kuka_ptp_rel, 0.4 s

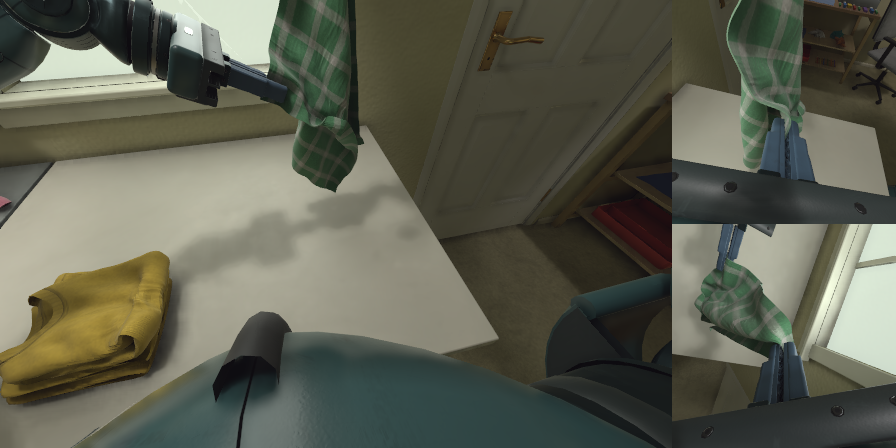R joints 126 25 -74 61 -77 100 -83, 530 -127 1277, 43 32 -85, 67 52 53, 2. L joints 93 37 -74 98 118 -50 -31, 483 -27 1082, 11 -87 -47, -99 -8 -8, 2. Torso joints 298. Base. Head -14 48. Camera 106 -19 1223, 64 -16 -75, -24 -97 0

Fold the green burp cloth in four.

R: PTP_REL {A1 -0.80, A2 0.76, A3 -2.41, A4 1.43, A5 -3.33, A6 -1.80, A7 6.08}
R: GRIP(0.0)
L: PTP_REL {A1 8.33, A2 -0.48, A3 -2.18, A4 -5.96, A5 -1.88, A6 -11.48, A7 -3.52}
L: GRIP(0.0)
